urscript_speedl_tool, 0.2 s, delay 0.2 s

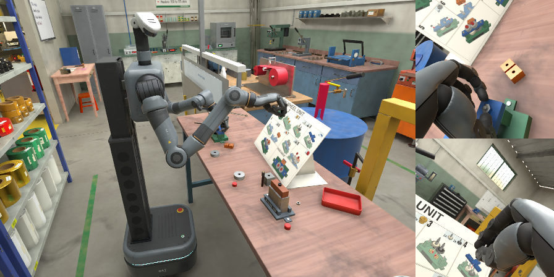R 301 368 967, 64 77 -3, 77 -64 -3, 0, tips 16 41 123, 24 52 125, 6 50 124, -13 41 61. L 62 603 1318, 0 100 -1, -91 0 41, 8, tips 18 -29 108, 25 -63 109, 6 -44 75, -13 -40 66. Base. Camera 1485, -1 44 90, 100 3 0

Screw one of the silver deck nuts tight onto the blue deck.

speedl(in_tool([0.000, 0.000, 0.000, 0.00, 0.00, 0.00]), a=5) # right
rq_move(255) # right
set_thumb([0.000, 0.000, 0.000]) # right
set_index([0.000, 0.000, 0.000]) # right
set_middle([0.000, 0.000, 0.000]) # right
set_ring([0.000, 0.000, 0.000]) # right
speedl(in_tool([-0.001, 0.009, 0.000, 0.01, 0.00, -1.03]), a=5) # left
rq_move(235) # left
set_thumb([0.000, 0.000, 0.000]) # left
set_index([0.000, 0.000, 0.000]) # left
set_middle([0.000, 0.000, 0.000]) # left
set_ring([0.000, 0.000, 0.000]) # left
set_base([0.000, 0.000, 0.00])
